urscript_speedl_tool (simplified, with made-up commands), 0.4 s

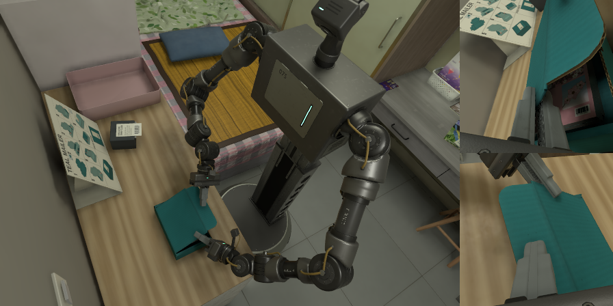R 44 1076 498, 0 67 -74, -88 -34 -31, 0. L 35 1113 381, -78 28 57, 47 85 23, 5. Base. Camera 1227, 11 82 57, 99 -14 0

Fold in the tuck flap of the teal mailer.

right: speedl(in_tool([-0.045, 0.012, 0.051, 0.00, 0.00, 0.00]), a=5)
right: rq_move(255)
left: speedl(in_tool([0.000, 0.000, 0.000, 0.00, 0.00, 0.00]), a=5)
left: rq_move(254)
set_base([0.000, 0.000, 0.000])
